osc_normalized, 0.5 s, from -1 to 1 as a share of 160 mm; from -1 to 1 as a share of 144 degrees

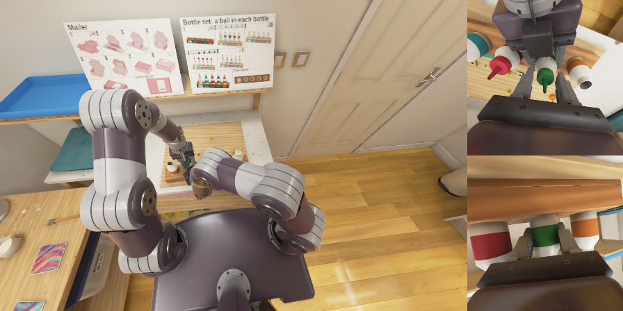R 436 165 84, 81 35 -47, -40 92 -1, 49. L 435 165 150, 11 0 -99, -11 99 -1, 45. Base. Camera 11 -7 804, 54 -7 -84, -13 -99 0

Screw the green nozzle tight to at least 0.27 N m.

[0.001, 0.000, -0.001, 0.000, 0.000, 0.000, 0.15, 0.009, -0.002, -0.006, -0.019, 0.032, 0.381, 0.05, 0.000, 0.000, 0.000]
